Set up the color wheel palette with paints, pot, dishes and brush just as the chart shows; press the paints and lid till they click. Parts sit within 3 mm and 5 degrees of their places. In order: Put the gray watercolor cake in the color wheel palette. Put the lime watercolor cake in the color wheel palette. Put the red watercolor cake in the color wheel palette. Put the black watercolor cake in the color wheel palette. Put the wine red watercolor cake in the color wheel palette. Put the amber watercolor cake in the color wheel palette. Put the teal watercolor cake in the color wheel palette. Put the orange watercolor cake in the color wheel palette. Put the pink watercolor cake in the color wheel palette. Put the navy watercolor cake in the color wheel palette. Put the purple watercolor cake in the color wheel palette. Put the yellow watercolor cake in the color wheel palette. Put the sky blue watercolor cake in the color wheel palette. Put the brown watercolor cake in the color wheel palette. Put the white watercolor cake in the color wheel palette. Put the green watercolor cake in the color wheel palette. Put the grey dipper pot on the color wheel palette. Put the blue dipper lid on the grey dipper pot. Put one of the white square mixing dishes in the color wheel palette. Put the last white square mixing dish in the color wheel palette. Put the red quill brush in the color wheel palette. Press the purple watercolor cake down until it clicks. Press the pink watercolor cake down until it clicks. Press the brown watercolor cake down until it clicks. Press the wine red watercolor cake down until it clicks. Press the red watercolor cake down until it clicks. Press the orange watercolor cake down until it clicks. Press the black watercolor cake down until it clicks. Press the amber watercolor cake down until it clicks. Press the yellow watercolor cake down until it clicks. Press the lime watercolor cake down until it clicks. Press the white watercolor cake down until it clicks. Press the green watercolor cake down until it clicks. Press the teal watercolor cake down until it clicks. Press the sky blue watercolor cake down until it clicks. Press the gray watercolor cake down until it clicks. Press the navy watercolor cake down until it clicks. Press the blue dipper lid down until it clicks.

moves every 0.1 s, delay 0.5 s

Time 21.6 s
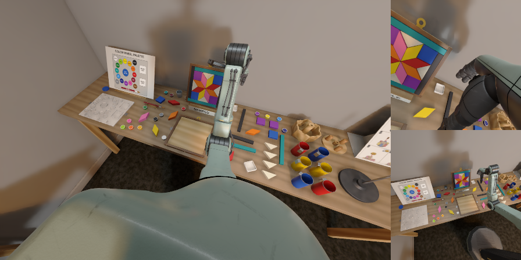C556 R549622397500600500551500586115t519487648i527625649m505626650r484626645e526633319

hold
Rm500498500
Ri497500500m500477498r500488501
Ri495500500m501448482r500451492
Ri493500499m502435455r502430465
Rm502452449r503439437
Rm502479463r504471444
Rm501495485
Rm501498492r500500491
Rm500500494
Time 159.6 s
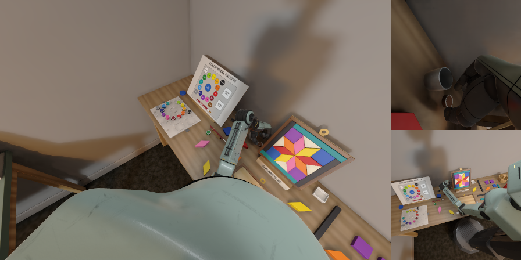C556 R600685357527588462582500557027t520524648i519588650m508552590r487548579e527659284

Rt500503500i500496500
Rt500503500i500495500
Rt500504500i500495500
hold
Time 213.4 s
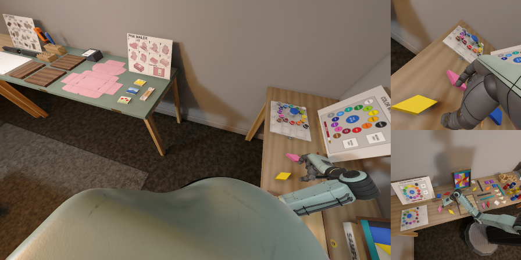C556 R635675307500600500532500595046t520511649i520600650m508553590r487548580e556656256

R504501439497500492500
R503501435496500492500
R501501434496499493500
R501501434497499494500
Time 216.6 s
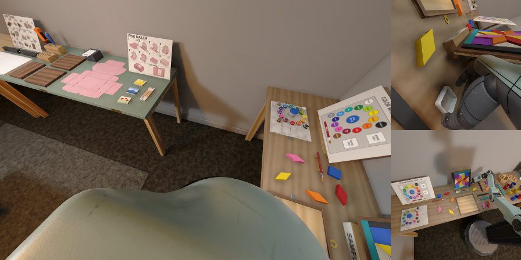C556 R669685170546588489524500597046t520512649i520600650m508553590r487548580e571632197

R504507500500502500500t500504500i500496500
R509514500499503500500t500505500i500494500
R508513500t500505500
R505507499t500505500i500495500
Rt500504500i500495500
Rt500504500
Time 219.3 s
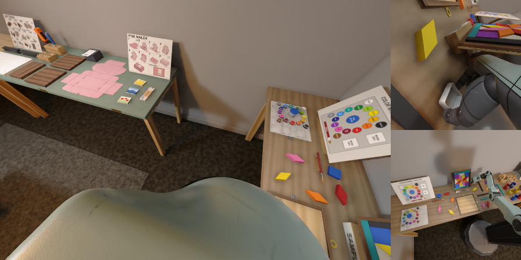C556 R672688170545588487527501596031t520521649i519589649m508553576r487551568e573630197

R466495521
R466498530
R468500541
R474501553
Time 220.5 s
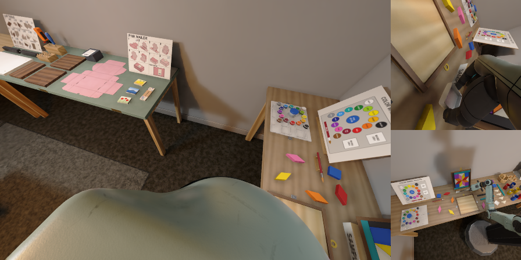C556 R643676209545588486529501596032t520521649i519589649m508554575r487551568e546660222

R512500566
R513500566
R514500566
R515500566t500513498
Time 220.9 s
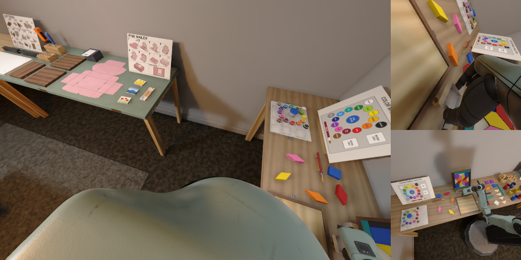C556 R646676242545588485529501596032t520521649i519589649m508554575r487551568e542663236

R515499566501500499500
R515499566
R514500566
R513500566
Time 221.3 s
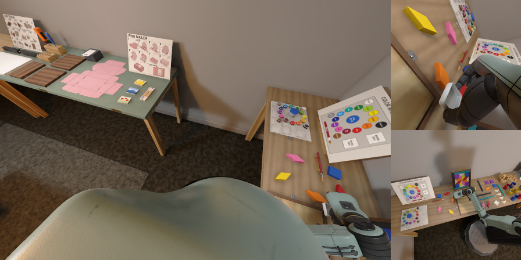C556 R651677271544588485529501596032t520521649i519589649m508554575r487551568e545662245

R512499566
R512499566501500499500
R512499567
R512499567501501499500
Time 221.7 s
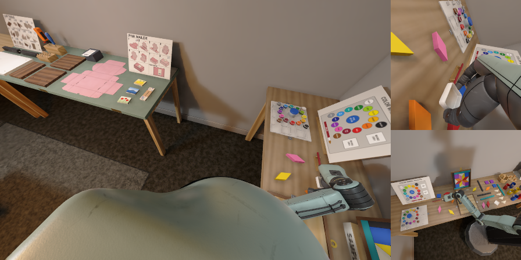C556 R658677300544588485530501596032t519521649i519589649m508554575r487551568e553658256

R512499565
R511500560
R511500555501500499500
R510502547
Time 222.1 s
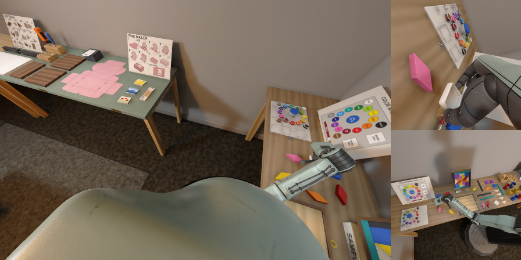C556 R663677325544588485530501595032t519521649i519589649m508554575r487551568e559653266

R508505539501500500500
R507508534
R507513527501500499500
R505517520
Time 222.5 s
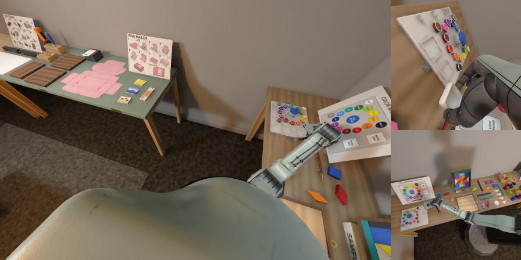C556 R668677352544588484531501595032t519521649i519589649m508554575r487551568e567641282

R503515510
R501509503
R500505500
hold
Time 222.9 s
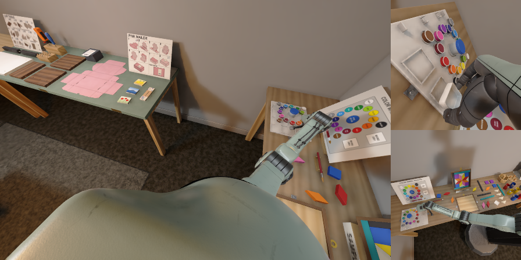C556 R672680369544588484532501595032t519521649i519589649m508554575r487551568e573628294

hold
hold
hold
R501499499
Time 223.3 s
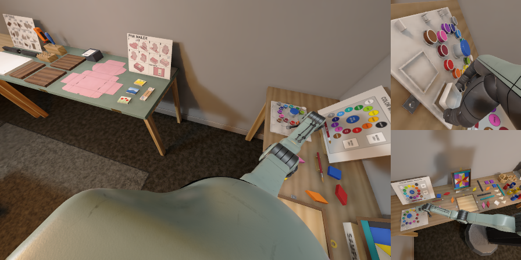C556 R673686373545588485532500595032t519521649i519589649m508554575r487551568e576621299

hold
R501500500
hold
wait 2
R499501499502502497500
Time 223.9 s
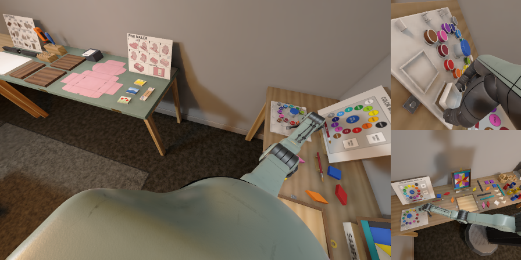C556 R673686373545588485532500595032t519521649i519589649m508554575r487551568e576621298

R498502499503503494500
R497503499502502495500
R498501499
R498501498
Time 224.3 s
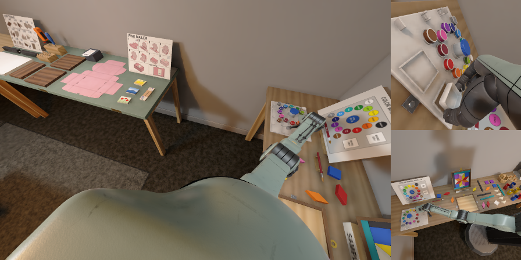C556 R673686373545588485532500595032t519521649i519589649m508554575r487551568e576620298

R497501498
R498502499499500502500
R500503500498500504500
R502503500498500504500
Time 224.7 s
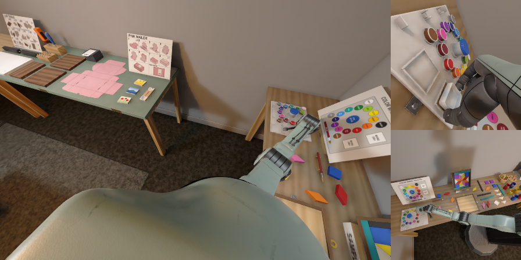C556 R673686373549586486535495594032t519521649i519589649m508554575r487551568e572626297

R502502500498500504500
R501501500
hold
R500500500
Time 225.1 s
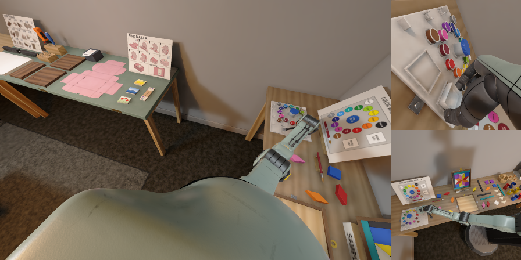C556 R672687373547587485535497594031t518522648i519590650m508554575r487551568e573626297

hold
hold
Rt501509499i502490499
Rt500503500i500497500
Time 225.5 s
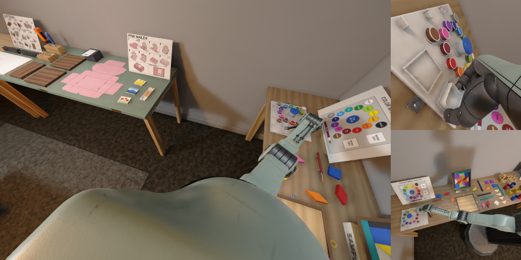C556 R672688373544588484535500594031t519522648i519590650m508554575r487551568e575621298

Rt500499500i500501500
hold
Rt500499500i500501500
Rt500499500
Rt500497500i500503500
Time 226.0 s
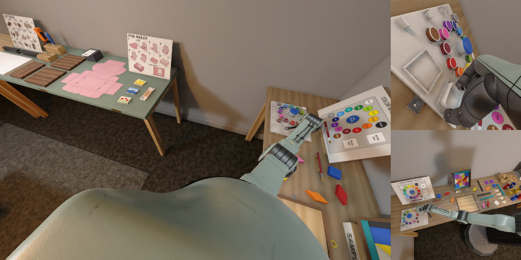C556 R672688373544588484535500594032t519521648i520590650m508554575r487551568e575621298

Rt500495500i500505500m500499504r500499503
Rt501496500i500504500m500498508r500498507
Rt501498500m500499510r500497508
R500498500m500499508r500498508
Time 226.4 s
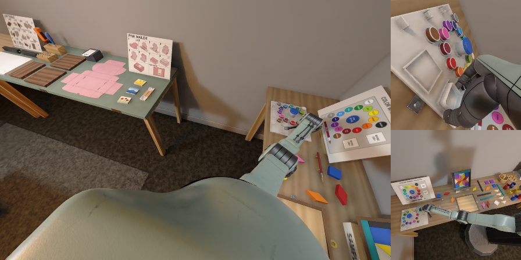C556 R672688373544588484535500594035t519520649i519592650m508554575r487551568e575621298

R500491500m500500506
R499483500500500501500m500500504r500500503
R496476498502500505500r500500502
R494473495504500511500
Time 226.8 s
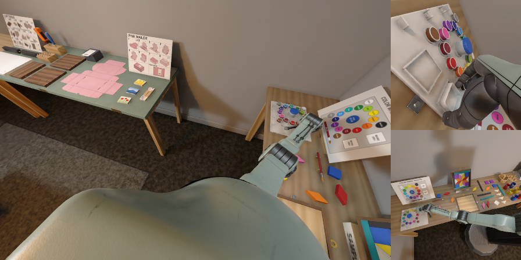C556 R673688373544588484535500594040t519515649i519596650m508552581r487550572e575621298

R492479493505500516500
R491486491507500519500
R490495491507500520500
R491498492506500519500
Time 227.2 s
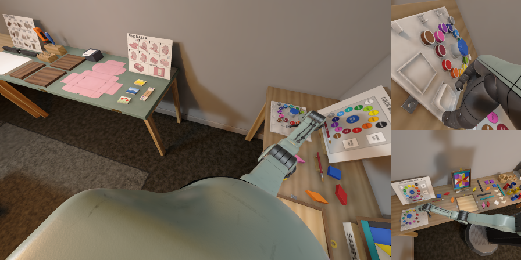C556 R672683373543589484535500594040t519515649i519596650m508552589r487548579e575622298

R493499494505500516500
R495499495504501511500
R497500497502500506500
hold
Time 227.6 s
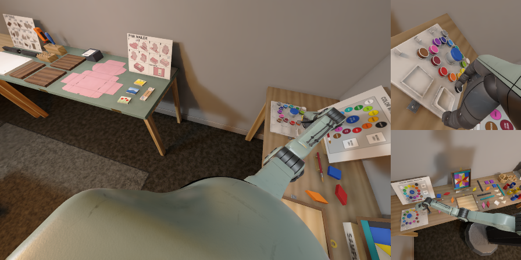C556 R667675370521598493535499594040t519515649i519596650m508552589r487548580e578620295

R500499500
hold
hold
Rt500497501i501505501m499500505
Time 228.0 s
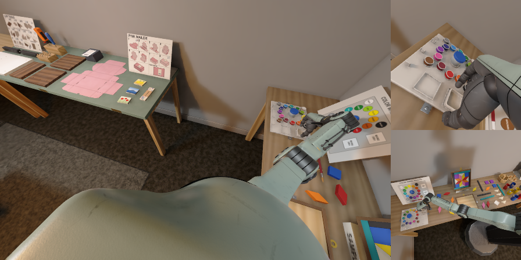C556 R663675368501600500535500594040t519515649i519596650m508552589r487548580e585614292

Rt500489501i504514501m499502524
Rt500479500i507518501m498526549
Rt500477499i507521499m500564553
Rt500482498i507512499m501563535
Ri505509498m502548511
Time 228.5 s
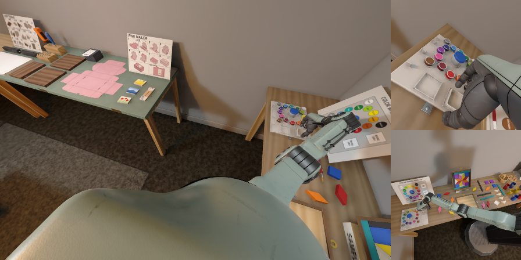C556 R663675368500600500534500594041t519515649i519597650m508552590r487548580e585614292

Rm501521500
hold
R499500499500501500500t500501501i501497501m500497500
R497500493500503500500t500505501i500492501m500491500
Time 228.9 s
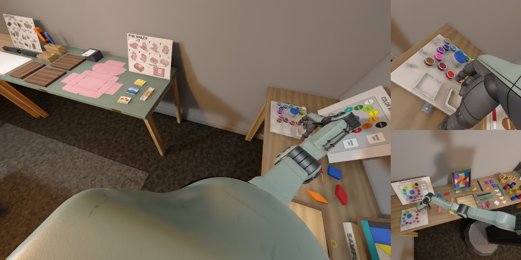C556 R663675368500600500534500594094t519493649i526620651m506592647r487548580e585614292

R494500487500505500500t500508501i500489500m500488500
R491500481500507500500t500511501i500489500m500489500
R489501477500509501500t500510500i500491499m500489500
R488501475500510501500i500490500m501489500
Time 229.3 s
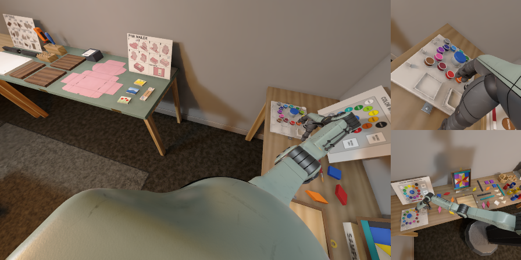C556 R663675368500600500535500594115t519487648i531624649m508624650r487548580e585614292

R487500472500510500500t500504499i500495500m501495500
R486500468499511500500t500503498i500495500m500495500
R485501466499513501500t500506500i500496500
R483501463499514501500t500509500
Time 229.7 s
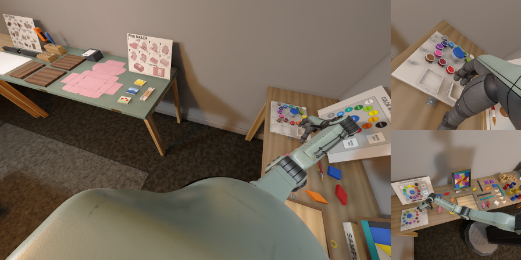C556 R660675360500600500545500589093t519498650i531610650m508610650r487548580e578629286

R481501458499515501500t500503500i500497500m500498500
R479501453499517501500i500499500m500499500
R477501449499519501500t500501500
R476501447499520501500t500503500i500499500m500499500
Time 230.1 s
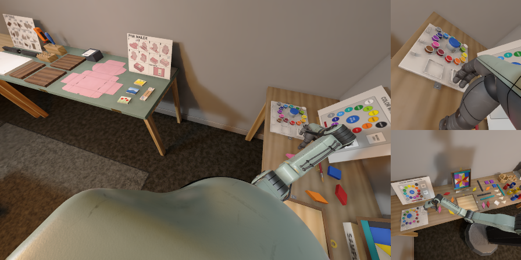C556 R653675347501600501560499580079t519505649i530603650m508602650r487548580e568643278

R476501446499521501500t500508500i500496500m500496499r500501498
R476501446499521501500t500502500i501500500m500501500r500501500
R475501447499520501500i500501500m500501500
R475501446499520501500r500500501
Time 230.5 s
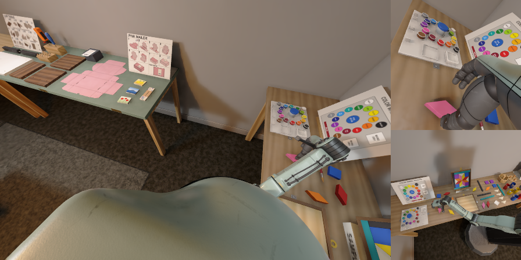C556 R645675330501600501576499565073t519508649i530600650m508601650r487548580e558652270

R476501447499521501500
R476502447498521501500
R476502447498520501500
R476501447499520501500
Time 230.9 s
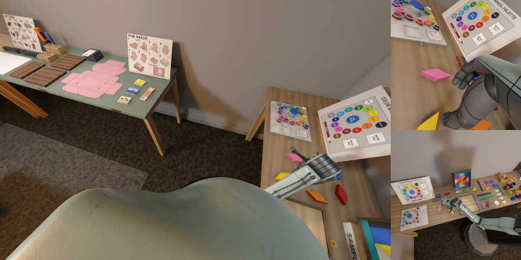C556 R633675303501600501594499535068t519513649i531599650m508600650r487549579e539663258

R475501446499521501500
R475501446499521501500
R476501446499521501500
R476501446498521501500
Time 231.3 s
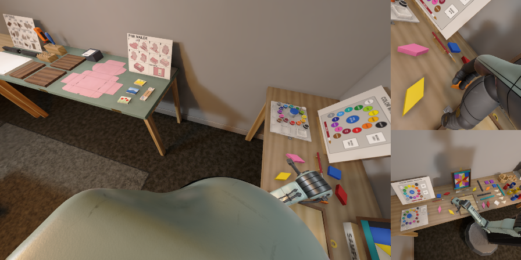C556 R622675280501600501600499504070t519512649i530600650m508600650r487549580e525668250

R475502446498520501500
R475502446499520501500
R475501446499520501500
R474501445498520501500
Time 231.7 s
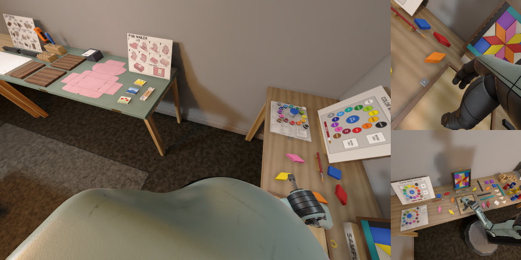C556 R611675256501600501596500473070t519512649i530600650m508600650r487549580e512669244

R474501445498520501500
R474501445499520501500
R474501445499519501500
R474501446498518500500
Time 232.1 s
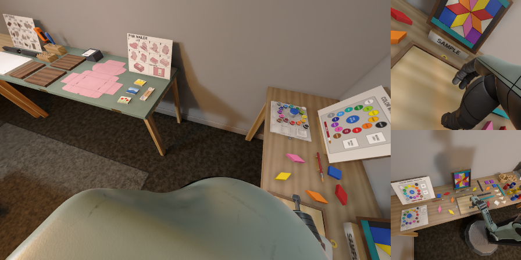C556 R601676236500600501586500448070t519512649i530600650m508600650r487549580e504669243

R475501448498518500500
R474501448499517501500
R475501448499515501500
R475501449498515501500
